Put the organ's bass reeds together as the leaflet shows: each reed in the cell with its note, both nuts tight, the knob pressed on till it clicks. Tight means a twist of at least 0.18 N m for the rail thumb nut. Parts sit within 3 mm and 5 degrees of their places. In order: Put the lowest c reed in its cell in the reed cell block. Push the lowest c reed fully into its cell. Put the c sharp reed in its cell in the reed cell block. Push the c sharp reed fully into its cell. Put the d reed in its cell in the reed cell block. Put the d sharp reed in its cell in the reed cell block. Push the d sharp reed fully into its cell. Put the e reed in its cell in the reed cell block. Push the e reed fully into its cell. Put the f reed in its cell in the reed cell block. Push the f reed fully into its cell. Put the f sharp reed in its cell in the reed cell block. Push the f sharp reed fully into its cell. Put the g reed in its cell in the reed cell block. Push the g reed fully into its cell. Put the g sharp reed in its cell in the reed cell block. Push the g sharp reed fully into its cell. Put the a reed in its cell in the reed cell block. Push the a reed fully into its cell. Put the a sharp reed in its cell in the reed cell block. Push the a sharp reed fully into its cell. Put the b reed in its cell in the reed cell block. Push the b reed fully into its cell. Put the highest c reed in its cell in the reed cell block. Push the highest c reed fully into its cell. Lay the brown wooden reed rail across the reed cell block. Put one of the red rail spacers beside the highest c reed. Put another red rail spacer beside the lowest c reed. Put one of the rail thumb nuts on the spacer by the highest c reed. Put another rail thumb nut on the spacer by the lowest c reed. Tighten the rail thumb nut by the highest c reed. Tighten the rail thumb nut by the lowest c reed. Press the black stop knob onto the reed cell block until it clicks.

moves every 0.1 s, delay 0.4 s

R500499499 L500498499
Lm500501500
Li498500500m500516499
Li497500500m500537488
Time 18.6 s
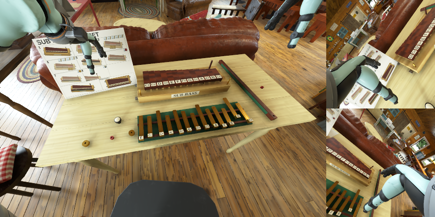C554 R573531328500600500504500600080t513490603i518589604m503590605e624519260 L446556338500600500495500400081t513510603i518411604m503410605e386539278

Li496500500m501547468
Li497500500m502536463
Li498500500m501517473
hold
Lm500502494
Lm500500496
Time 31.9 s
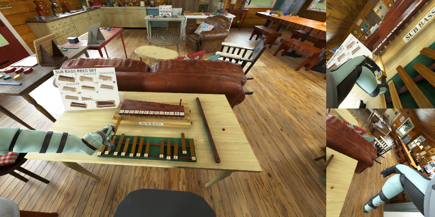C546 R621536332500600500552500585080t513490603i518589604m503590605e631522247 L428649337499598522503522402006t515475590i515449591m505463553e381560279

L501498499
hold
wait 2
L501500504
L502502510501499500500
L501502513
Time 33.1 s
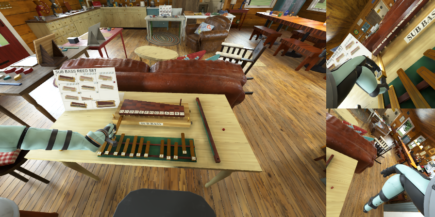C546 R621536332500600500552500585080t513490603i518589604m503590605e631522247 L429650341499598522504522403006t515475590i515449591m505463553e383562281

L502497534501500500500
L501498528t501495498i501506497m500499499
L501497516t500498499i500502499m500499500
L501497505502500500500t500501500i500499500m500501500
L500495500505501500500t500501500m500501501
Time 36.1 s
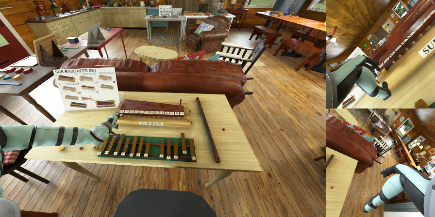C546 R621536332500600500552500585080t513490603i518589604m503590605e632522247 L433644354501590543498544410021t514484590i514438592m505464562e385567283

L505506451491498501500t500499500i501503499
L503508454492498501500i500500499e496505492
L500509465495498500500i500501499e498506494
L498509479t500499500i499498500
L498507488499500500500i500499501
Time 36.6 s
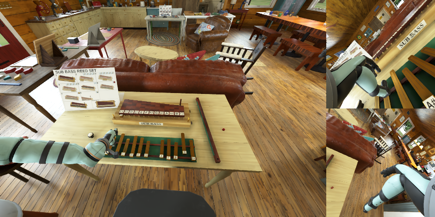C546 R621537332500600500552500585080t513490603i518589604m503590605e631522247 L436647327499596528502528404016t514481590i514441592m505464562e380566276

L499503494
hold
hold
L500499499
hold
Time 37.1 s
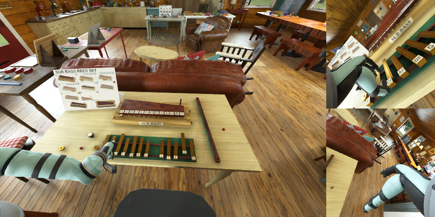C546 R621536332500600500552500585080t513490603i518589604m503590605e631522247 L437651313499597522503522403015t514480590i514441591m505464562e379569272

L499500499
L500507499
L500515499
L500518499
L500517499
L500509499
L500502499
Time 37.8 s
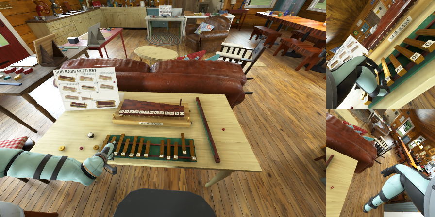C546 R621536332500600500552500585080t513490603i518589604m503590605e631522247 L437654313499597522503522403015t514480590i514441592m505464562e379571272

hold
Lt500498500i500503500
Lt501495500i501505500
Li501505500
Li501505500
Li500505500
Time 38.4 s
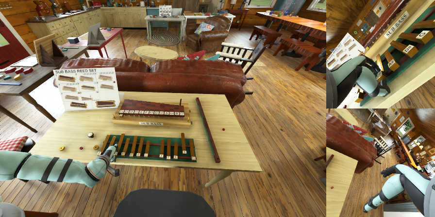C546 R621536332500600500552500585080t513490603i518589604m503590605e631522247 L437660313499597522503522403015t514480590i514441592m505464562e381576272

Lt499503500i500505500
Li500505500
Lt500499499i500502499
Lt501495498i501503497m500500498
Lt501492497i501505496m500500497
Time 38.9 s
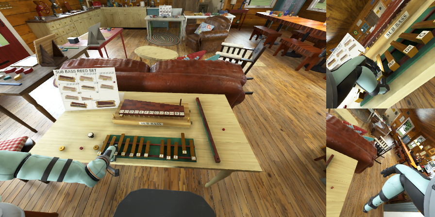C546 R621536332500600500552500585080t513490603i518589604m503590605e631522247 L437660313499597522503522403007t515476591i515448592m505464562e381576272

Li501506497
Lt500493498i501507497m500500497
hold
Lm500500497
hold
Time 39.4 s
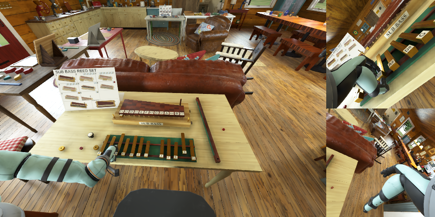C546 R621536332500600500552500585080t513490603i518589604m503590605e631522247 L437660313499598522503522403006t514475590i515450591m505463560e381576272

L499498499
L499490499m500500498e498492502
L500479500e496485502
L500468506e494478501
L501463515m500499498e495474503
L501473528e501479510
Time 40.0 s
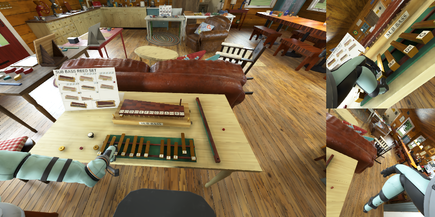C546 R621536332500600500552500585080t513490603i518589604m503590605e631522247 L437660313499598522503522403006t514475591i515450591m505463556e381575272

L501486539
L501496538
L501503531
L500505522
L500505514
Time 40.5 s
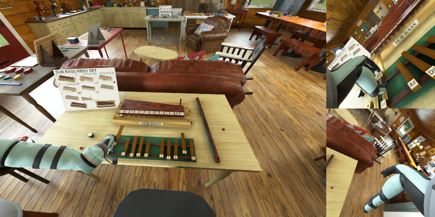C546 R621536332500600500552500585080t513490603i518589604m503590605e631522247 L437646323498598522503522403006t514475591i515450592m505463553e379564275

L500503507
L500501503
hold
hold
hold
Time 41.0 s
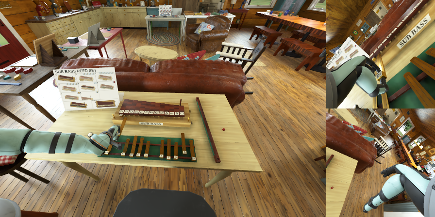C546 R621536332500600500552500585080t513490603i518589604m503590605e631522247 L437648336499598522503522402006t514475591i515450592m505462553e383565280

L501501505500499500500
L502502511499497500500e508502510
L502501512e508500510
L501500512
L500499515
L500498519
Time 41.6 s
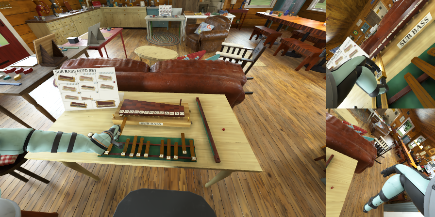C546 R621536332500600500552500585080t513490603i518589604m503590605e631522247 L437649338498598522504522402006t514475591i515450592m505462553e384566282

L501498527501500500500
L502498533e515500516
L502498533501500500500e515499516
L501498528t501495498i501505498e513502512
L501497515t500498499i500502499e508501507
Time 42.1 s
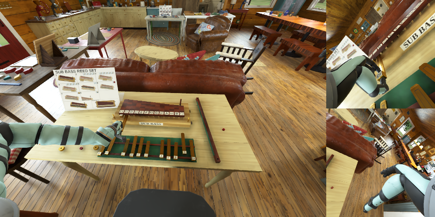C546 R621537332500600500552500585080t513490603i518589604m503590605e631522247 L438650347498598521506521402006t514475591i515450592m505462553e388567286

L501497504502500500500t500501500i500499500
L499496500505502500500t500502500i500499500
L499494499509503500500t500502500i500498500
L500494500512504500500t500503500i500498500
L501494500513505499500t499505500i499493500m500500501
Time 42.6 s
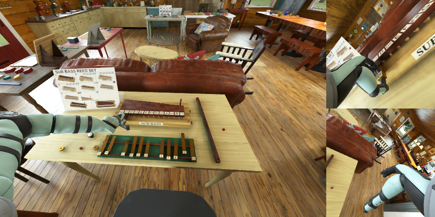C546 R621536332500600500552500585080t513490603i518589604m503590605e631522246 L439650362498598521506521402006t514475591i515450592m505462553e394567293

L500494500513505499500t499510500i498488499m500501505
L500494502513504500500i498488499m500500505
L501496511509503500500m500500505e503507501
L501498519504502499500m500500505e509504508
L501498523i500499500e512502511
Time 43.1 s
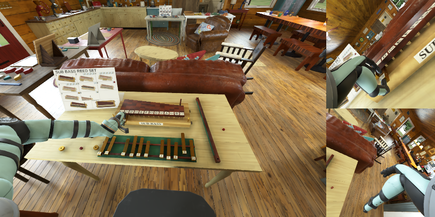C546 R621536332500600500552500585080t513490603i518589604m503590605e631522247 L439648363500593537500537407012t514479591i515446592m505462553e392571289

L501497522501500500500
L500498515t501499499m500500501
L500498509m500500501
L500498504
Lt501499500
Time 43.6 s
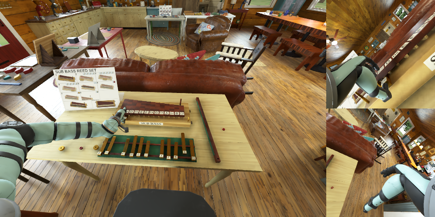C546 R621536332500600500552500585080t513490603i518589604m503590605e631522247 L440646372502587549496549413026t513488591i513434591m505463561e394574290

hold
hold
L500495488
L503493474t500499500i500503500
L513493464499499500500i500505500e490496492
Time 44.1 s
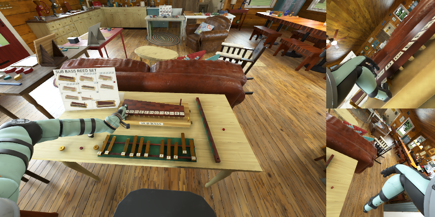C546 R621536332500600500552500585080t513490603i518589604m503590605e632522247 L440646377502587549496550413027t513488591i513434591m505463562e397575293

L525494460497499500500t499501500e497499497
L537497465496499500500i500505500e506508503
L544500472496499500500t500497500i500501500e516515509
L547501476496499500500t500498500i500502500e522518511
L547501477495499500500t500496500e525520510
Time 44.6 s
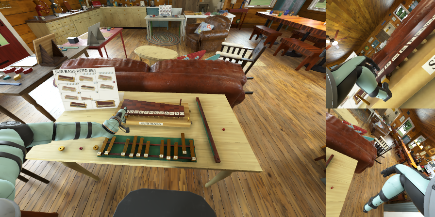C546 R621536332500600500552500585080t513490603i518589604m503590605e631522246 L443644367502587549496549413025t514487591i513437591m505463562e393573289

L547501476495499500500t501496500e528522509
L547501476496499500500t501496500e531524508
L547501476496499500500e534524507
L546501476496499500500t500498499i501504499m500500499e537524505
L546501477496499500500t500499500i500500501m500500501e539524502
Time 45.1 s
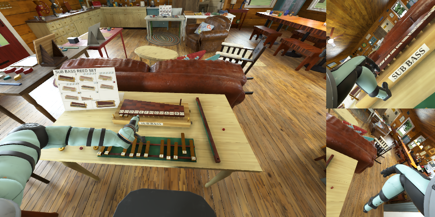C546 R621536332500600500552500585080t513490603i518589604m503590605e631522247 L466644352501591542498542409021t513485591i514441591m505463562e401581293

L546501477495499500500t500499500i500501500m500501500e541524499
L546500476495499500500i499498500m500500501e543522496
L546500476496499500500i500499500e545519494
L546501476496499500500e546517492
L546501476496499500500e547514490
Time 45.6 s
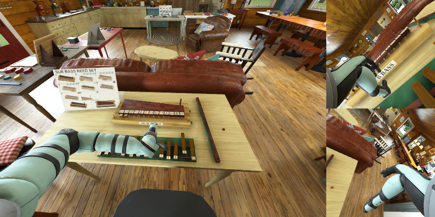C546 R621536332500600500552500585080t513490603i518589604m503590605e631522247 L492646339500594534500534406015t514481590i514443591m505463562e420594296

L545502475496499499500e546511487
L540504475496499499500e542509485
L525507477e527507487
L509509481e511507490
L500506488e503505494
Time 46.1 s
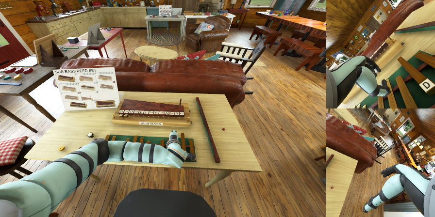C546 R621536332500600500552500585080t513490603i518589604m503590605e631522247 L519647326498597526502526403015t514480590i514441592m505463563e445605292

L498503493499500500500e501502497
hold
hold
hold
L500506500
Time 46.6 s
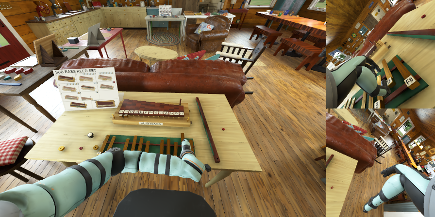C546 R621536332500600500552500585080t513490603i518589604m503590605e630522247 L531651316499597522503522403015t514480590i514441592m505463563e456609286

L499514501500499499500
L499517501
L499516500
L499509499
hold
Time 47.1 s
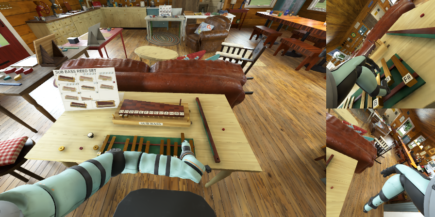C546 R621536332500600500552500585080t513490603i518589604m503590605e631522247 L531653315498598521503521402015t514480590i514441592m505463563e457610285

hold
Lt500498501i500503500
Lt501496501i501505500
hold
Lt501497500i501505500
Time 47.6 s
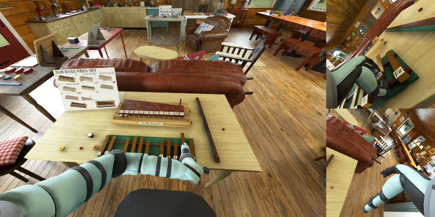C546 R621536332500600500552500585080t513490603i518589604m503590605e631522247 L531660316499598522504522402015t514480590i514441592m505463563e458610285

Lt500498500i500505500
Lt500499500i500505500
Lt499503500i500505500
Lt500500499i500501499m500500499
Lt501496498i501503498m500500498
Lt501492497i501505496m500500497
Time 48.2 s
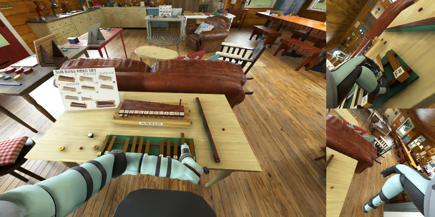C546 R621536332500600500552500585080t513490603i518589604m503590605e631522247 L531660316499598521504521402008t515476591i515448592m505463563e458610285

hold
Lt500492497i501507497m500500497
hold
Lt501493497m500500497
hold
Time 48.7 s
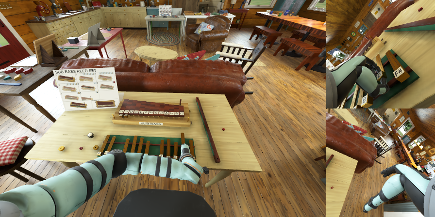C546 R621536332500600500552500585080t513490603i518589604m503590605e631522247 L531660316499598521504521402006t515475590i515450591m505463561e458610284

hold
Lm500500497
hold
L498498499
Lm500499498
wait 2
L499487499e501498503
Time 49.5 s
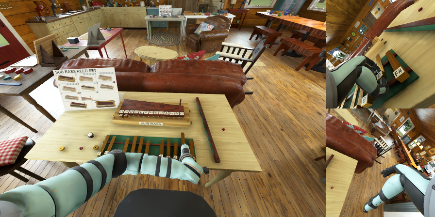C546 R621536332500600500552500585080t513490603i518589604m503590605e631522247 L531660316499598521504521402006t514475591i515450592m505463555e458610284

L497475500e497498504
L488466502501500500500e488500504
L477462504e479501504
L463474507e466500505
L452489509e455497506
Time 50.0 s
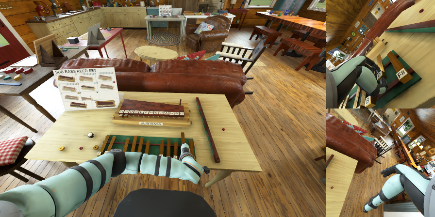C546 R621536332500600500552500585080t513490603i518589604m503590605e631522247 L531657316499598521504521402006t514475590i515450592m505462553e457610285

L447496510e450493506
L446499510e449488505
L447499510e449484503
L447499510e450479501
L446499510500500501500e450475499
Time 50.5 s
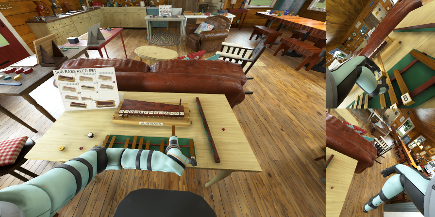C546 R621536332500600500552500585080t513490603i518589604m503590605e631522247 L513644319500598522504522403006t514475590i515450592m505462553e441609288

L447499510e452472497
L447499510e454470494
L447498511500500500500e457467490
L447498511e460466487
L448499510e464466485
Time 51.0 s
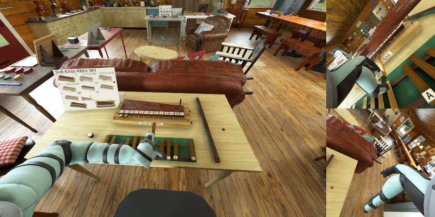C546 R621536332500600500552500585080t513490603i518589604m503590605e631522247 L484644325499598522504522402006t515475590i515450592m505462553e413599288

L453500511e472471486
L460501512e480476488
L474505513
L488507513
L497506509
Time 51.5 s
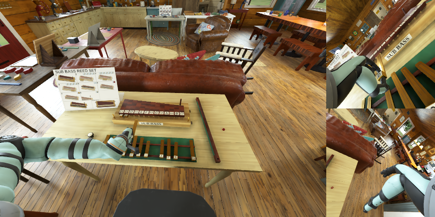C546 R621536332500600500552500585080t513490603i518589604m503590605e631522247 L455645331499598522504522402006t515475590i515450592m505462553e390581282

L500502505
hold
hold
L500499499
hold
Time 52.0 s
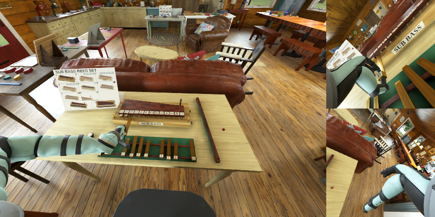C546 R621536332500600500552500585080t513490603i518589604m503590605e631522247 L446648337499598521504521402006t515475590i515450592m505462553e385576279

L500499500
L500500504500500500500
L501501509499500500500
L501500512499500500500
L501499512499500500500
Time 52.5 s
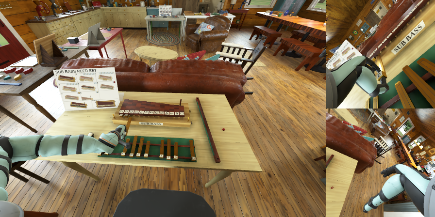C546 R621536332500600500552500585080t513490603i518589604m503590605e631522247 L446649338499598522504522402006t515475590i515450592m505462553e386576280

L500499514
L500498517501500500500
L501498525e510498513
L502499532i502508495e514498517
L502498533501500500500e514499515
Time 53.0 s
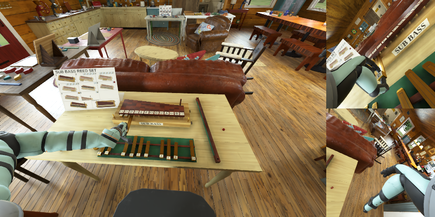C546 R621536332500600500552500585080t513490603i518589604m503590605e631522247 L446650343499598520504520402006t515475590i515450592m505462553e388576282

L501497527t500495498i501506496e512500512
L500497515t500498499i500502499e508500507
L500497504502500500500t500501500i499499500
L500495500506501500500i500499500
L500494500509503500500t500502500i500498500
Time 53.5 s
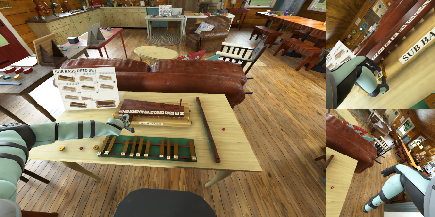C546 R621536332500600500552500585080t513490603i518589604m503590605e631522247 L447650359499598520504520402006t515475590i516450592m505462553e394576289

L500494500512503499500t500503500i500497500
L500494500513504499500t499506501i499493500m500500501
L500495501514504500500t499510500i499488500m500501505
L500495502513503500500t499509501i499489500m500502506
L501496510509502499500t499505499i499492499m500501506e504506501
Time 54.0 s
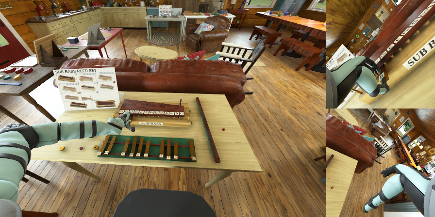C546 R621536332500600500552500585080t513490603i518589604m503590605e631522247 L447648363499595530501530405009t514477591i515448592m505462553e394577289

L501497519505501500500m500500505
L501498523t500500499
L501498522
L501498516
L500498509
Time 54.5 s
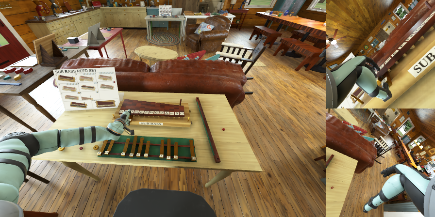C546 R621536332500600500552500585080t513490603i518589604m503590605e632522247 L448646367502587549497549413025t513487591i514435592m505464559e394582286

L499498503
Lt500499500
L500499501
hold
L500499499t499498499
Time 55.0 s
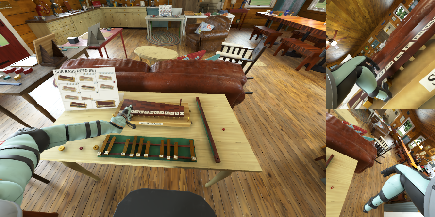C546 R621536332500600500552500585080t513490603i518589604m503590605e631522247 L448646376502587549496549413027t514488591i513434591m505463562e398583290

L499497488
L499494475t500497499e486496490
L501493462499500500500t500499500e483494487
L503494452496499499500t500499500i500503500e483497484
L506497449494498499500t501497500i501505500e486499485
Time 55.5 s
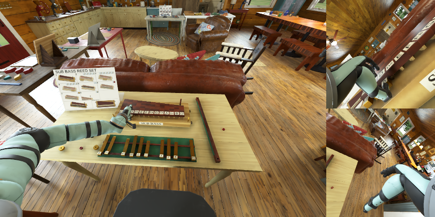C546 R621536332500600500552500585080t513490603i518589604m503590605e631522247 L448646375502587549496549413026t513488590i513434591m505463562e398583290

L510502450492497500500
L512504450491497500500t501497500i501505500
L512504451491497500500e497509489
L512503451491497500500t500498500i500502500e499510491
L511504450491497500500e500514489
